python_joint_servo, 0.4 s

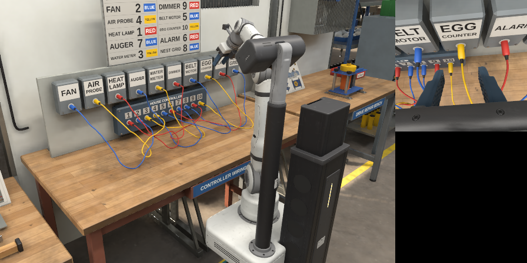R joints 35 2 79 23 66 -38, 539 -240 303, 64 -1 -77, -1 -100 0, 48. Torso joints 213. Base. Camera -616 932 661, 68 -61 -40, -67 -75 1
arm.servo_j([0.615, 0.037, 1.381, 0.406, 1.155, -0.661])
arm.gripper.move(0.048)
torso.move(0.213)
base.move(0.000, 0.000, 0.000)

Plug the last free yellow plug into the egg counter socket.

arm.servo_j([0.630, 0.026, 1.361, 0.409, 1.191, -0.662])
arm.gripper.move(0.060)
